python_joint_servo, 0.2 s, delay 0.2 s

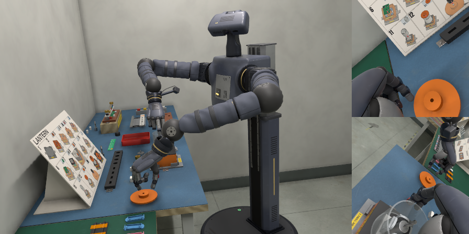R joints 102 30 -104 111 89 -42 13, 458 29 138, 0 0 -100, 34 94 0, 76, tips 16 2 125, 24 94 126, 6 93 125, -10 42 56, -22 41 51. L joints 92 56 -107 87 81 -37 17, 636 305 61, 2 -1 -100, -94 34 -3, 17, tips 15 -24 124, 16 -70 126, 6 -43 74, -10 -40 66, -22 -39 60. Torso joints 633. Base. Camera 904 1241 555, -38 -89 -26, -91 41 -9
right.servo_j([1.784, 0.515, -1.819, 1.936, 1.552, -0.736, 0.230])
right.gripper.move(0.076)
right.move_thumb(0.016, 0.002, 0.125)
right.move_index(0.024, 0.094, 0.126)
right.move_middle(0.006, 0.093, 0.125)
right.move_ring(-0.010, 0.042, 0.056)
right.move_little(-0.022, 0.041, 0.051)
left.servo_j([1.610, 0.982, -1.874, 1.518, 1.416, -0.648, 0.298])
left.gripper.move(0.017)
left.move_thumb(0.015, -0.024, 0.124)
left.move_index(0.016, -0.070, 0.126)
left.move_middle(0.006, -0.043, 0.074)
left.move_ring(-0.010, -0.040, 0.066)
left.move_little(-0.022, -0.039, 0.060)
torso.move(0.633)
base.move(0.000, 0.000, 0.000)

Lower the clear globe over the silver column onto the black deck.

right.servo_j([1.771, 0.513, -1.826, 1.935, 1.532, -0.727, 0.237])
right.gripper.move(0.061)
right.move_thumb(0.015, 0.012, 0.125)
right.move_index(0.023, 0.091, 0.127)
right.move_middle(0.006, 0.085, 0.125)
right.move_little(-0.021, 0.041, 0.051)
left.gripper.move(0.018)
left.move_index(0.015, -0.070, 0.126)
left.move_little(-0.021, -0.039, 0.060)
